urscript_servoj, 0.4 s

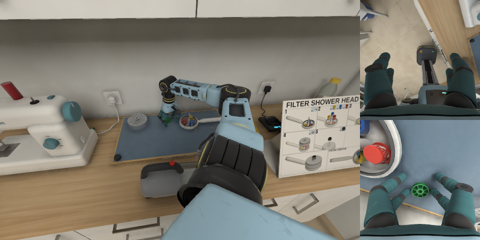R joints 6 84 -10 79 -96 81 107, 405 -592 25, 4 -2 -100, 45 89 0, 52, tips 19 -32 131, 19 35 131, -19 30 130, -19 -30 130. L joints 139 6 -127 35 -39 115 -66, 518 147 431, 0 0 -100, 0 -100 0, 112, tips 19 66 131, 19 -66 131, -19 -66 131, -19 66 131. Torso joints 722. Base. Head -64 40. Camera 90 -77 532, 34 -69 -64, -90 -44 0
servoj([0.0971, 1.4672, -0.1826, 1.3810, -1.6711, 1.4216, 1.8661]) # right
rq_move(137) # right
set_thumb([0.019, -0.032, 0.131]) # right
set_index([0.019, 0.035, 0.131]) # right
set_middle([-0.019, 0.030, 0.130]) # right
set_ring([-0.019, -0.030, 0.130]) # right
servoj([2.4191, 0.0965, -2.2244, 0.6032, -0.6779, 2.0034, -1.1522]) # left
rq_move(0) # left
set_thumb([0.019, 0.066, 0.131]) # left
set_index([0.019, -0.066, 0.131]) # left
set_middle([-0.019, -0.066, 0.131]) # left
set_ring([-0.019, 0.066, 0.131]) # left
set_torso([0.722])
set_base([0.000, 0.000, 0.0000])
set_head([-1.1170, 0.6955])

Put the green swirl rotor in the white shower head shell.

servoj([0.5812, 1.1825, -0.3432, 1.0820, -1.9821, 1.6398, 1.7084]) # right
rq_move(139) # right
set_thumb([0.019, -0.031, 0.131]) # right
set_index([0.019, 0.030, 0.131]) # right
set_middle([-0.019, 0.026, 0.130]) # right
set_ring([-0.019, -0.026, 0.130]) # right
servoj([2.4140, 0.0915, -2.2252, 0.5911, -0.6790, 2.0069, -1.1567]) # left
set_base([0.000, 0.000, -0.0006])
set_head([-1.1149, 0.6950])
